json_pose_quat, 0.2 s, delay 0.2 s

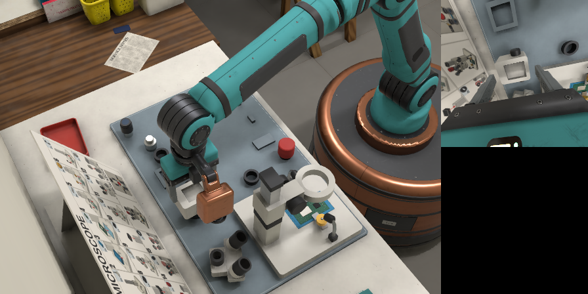R 870 117 109, 0 0 -100, -100 2 0, 83. Camera 1164 743 1183, -30 -51 -80, -85 53 -2
{"arm": {"position": [0.870, 0.117, 0.109], "rotation": [0.001, -0.701, 0.713, 0.001], "gripper": 0.083}}

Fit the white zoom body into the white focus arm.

{"arm": {"position": [0.873, 0.117, 0.083], "gripper": 0.080}}
